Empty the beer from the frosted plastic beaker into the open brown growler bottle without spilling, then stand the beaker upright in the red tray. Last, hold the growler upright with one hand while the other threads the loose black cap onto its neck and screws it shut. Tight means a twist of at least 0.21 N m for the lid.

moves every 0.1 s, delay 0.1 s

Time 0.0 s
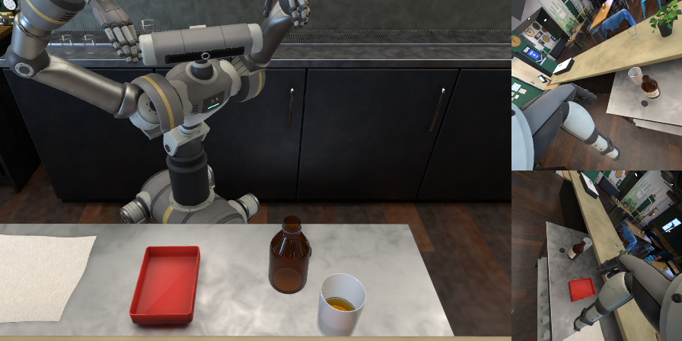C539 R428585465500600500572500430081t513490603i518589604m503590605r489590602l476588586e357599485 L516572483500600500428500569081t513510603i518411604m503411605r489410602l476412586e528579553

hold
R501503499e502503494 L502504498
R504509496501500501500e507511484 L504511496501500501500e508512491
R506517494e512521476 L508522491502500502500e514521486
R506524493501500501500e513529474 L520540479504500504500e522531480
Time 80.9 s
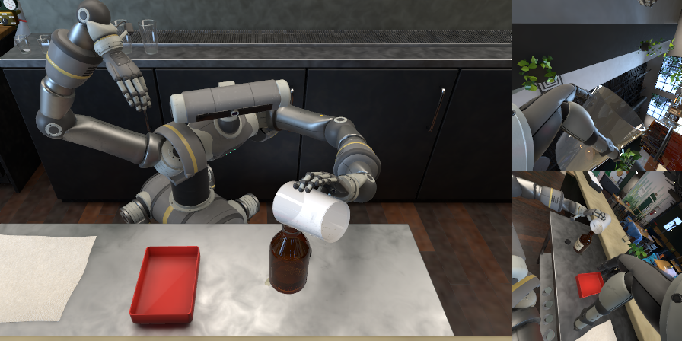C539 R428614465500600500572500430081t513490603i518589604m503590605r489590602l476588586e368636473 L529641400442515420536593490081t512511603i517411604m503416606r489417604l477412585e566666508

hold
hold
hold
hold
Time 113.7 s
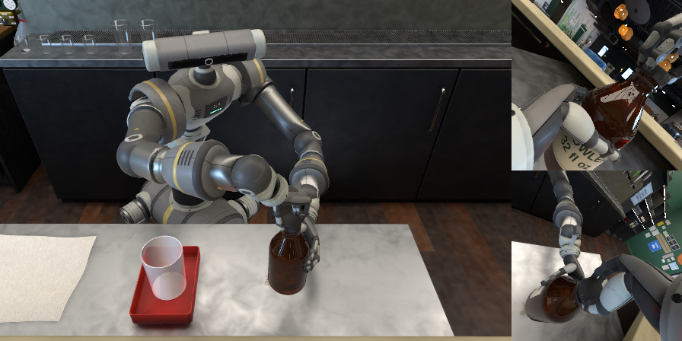C539 R522656403513599489574498567037t513513604i520562605m506562605r491536547l482536542e436631427 L523684404431509428428500569081t513512602i518410603m504411605r490411602l477416588e545691528

hold
R501501500500504501500t502528493i498485496m499487495l500499501
R501501500500512501500t503534489i497482495m499484494
R500501500500517500500t503536488i497480494m499483493
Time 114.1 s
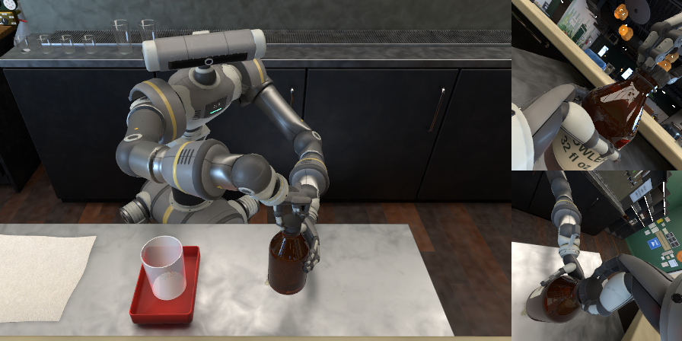C539 R522656403512599488578498563036t513513604i520562605m505561605r491536547l481535543e436631427 L523684404431509428428500569081t513512602i518410603m504411605r490411602l477416588e545691528

R500501499500518499500t504536488i498481495
R501501499500517500500l501501500
R501501500500517500500
R501502500499518500500
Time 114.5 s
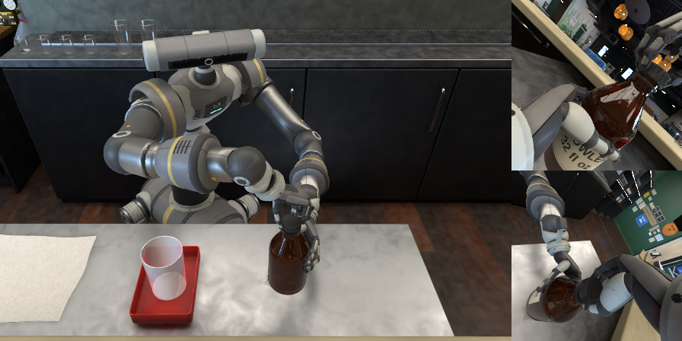C539 R522656403508599485592499540036t513513605i521561605m505561605r491536547l482535543e430629427 L523684404431509428428500569081t513512602i518410603m504411605r490411602l477416588e545691528

R500502500500518500500 Lt497479503i500513504r500507502
R500501499500518500500
R501501499500518500500
R501501500500518500500
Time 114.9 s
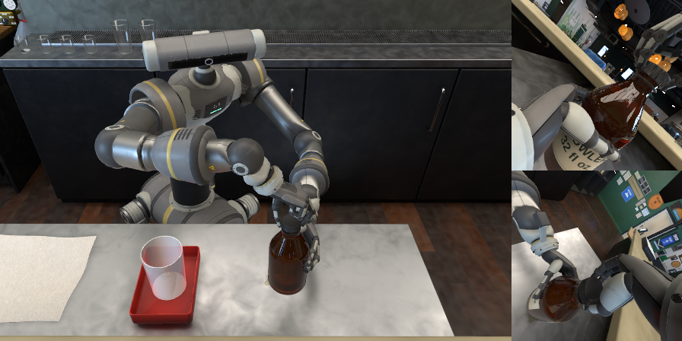C539 R522656402504599483599499514036t513513605i521561605m505561605r491536547l482536543e425625428 L523684404431508428428500569081t512512602i518409603m504411605r490411602l477416588e545691528

R500501500500518500500
R500501499499517500500
R500501499499517500500
R500502500500518500500
